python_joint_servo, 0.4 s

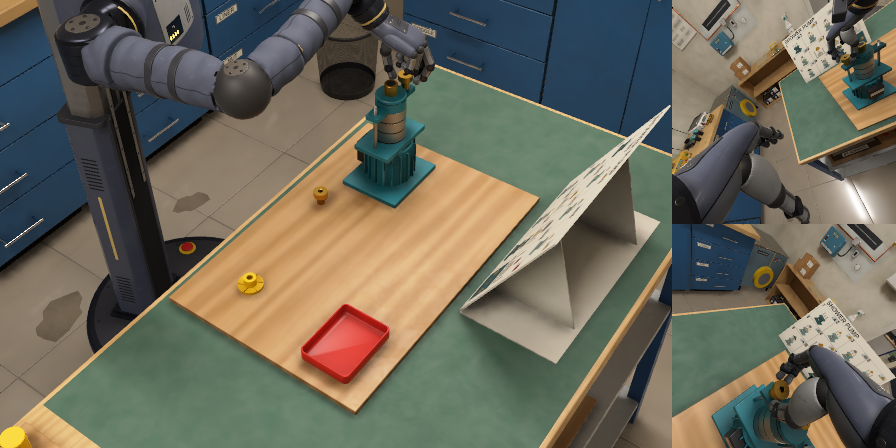R joints 95 18 -85 94 61 -84 70, 579 17 236, 0 0 -100, 99 12 0, 31, tips 16 24 124, 24 69 126, 7 70 126, -9 40 59, -21 40 53. L joints 82 87 -45 130 93 -88 34, 392 327 331, 0 0 -100, -99 17 0, 96, tips 15 12 123, 21 -106 124, 4 -106 125, -13 -107 122, -28 -104 102. Torso joints 724. Base. Camera 908 -1399 1261, -23 68 -70, 96 29 -3
right.servo_j([1.657, 0.307, -1.477, 1.642, 1.059, -1.458, 1.229])
right.gripper.move(0.031)
right.move_thumb(0.016, 0.024, 0.124)
right.move_index(0.024, 0.069, 0.126)
right.move_middle(0.007, 0.070, 0.126)
right.move_ring(-0.009, 0.040, 0.059)
right.move_little(-0.021, 0.040, 0.053)
left.servo_j([1.432, 1.518, -0.784, 2.272, 1.626, -1.537, 0.600])
left.gripper.move(0.096)
left.move_thumb(0.015, 0.012, 0.123)
left.move_index(0.021, -0.106, 0.124)
left.move_middle(0.004, -0.106, 0.125)
left.move_ring(-0.013, -0.107, 0.122)
left.move_little(-0.028, -0.104, 0.102)
torso.move(0.724)
base.move(0.000, 0.000, 0.000)

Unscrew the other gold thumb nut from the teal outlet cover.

right.servo_j([1.778, 0.025, -1.646, 1.334, 1.218, -1.854, 2.003])
right.gripper.move(0.029)
right.move_thumb(0.015, 0.025, 0.124)
right.move_middle(0.007, 0.068, 0.126)
right.move_ring(-0.010, 0.040, 0.065)
right.move_little(-0.021, 0.040, 0.057)
left.servo_j([1.429, 1.523, -0.786, 2.276, 1.626, -1.531, 0.600])
torso.move(0.726)
